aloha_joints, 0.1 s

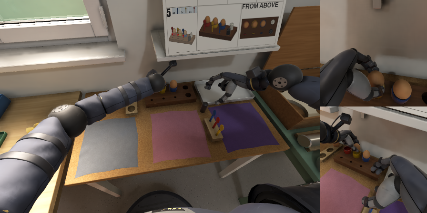R joints 0 83 -6 121 -96 40 -146, 470 -291 193, 2 48 -88, 99 8 7, 66, tips 15 6 124, 24 87 125, 6 87 125, -10 40 66, -21 39 60. L joints 66 0 -84 64 15 -62 118, 687 -118 98, 34 -46 -82, -88 -47 -10, 34, tips 17 -15 124, 23 -63 125, 6 -65 125, -10 -43 56, -22 -41 51. Torso joints 665. Base. Head -10 52. Camera 124 -13 609, 61 -11 -79, -17 -98 0
[1.158, -0.008, -1.464, 1.112, 0.269, -1.075, 2.057, 0.35, 0.017, -0.015, 0.124, 0.023, -0.063, 0.125, 0.006, -0.065, 0.125, -0.010, -0.043, 0.056, -0.022, -0.041, 0.051, 0.001, 1.442, -0.106, 2.118, -1.672, 0.701, -2.549, 0.68, 0.015, 0.006, 0.124, 0.024, 0.087, 0.125, 0.006, 0.087, 0.125, -0.010, 0.040, 0.066, -0.021, 0.039, 0.060, 0.665, 0.000, 0.000, 0.000, -0.174, 0.908]

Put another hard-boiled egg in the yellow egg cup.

[1.151, -0.009, -1.466, 1.105, 0.262, -1.068, 2.059, 0.19, 0.017, -0.025, 0.123, 0.023, -0.059, 0.124, 0.006, -0.060, 0.123, -0.010, -0.043, 0.056, -0.021, -0.040, 0.052, 0.000, 1.442, -0.105, 2.118, -1.672, 0.700, -2.549, 0.68, 0.015, 0.007, 0.124, 0.024, 0.087, 0.125, 0.006, 0.087, 0.125, -0.010, 0.040, 0.065, -0.021, 0.039, 0.060, 0.665, 0.000, 0.000, 0.000, -0.175, 0.908]
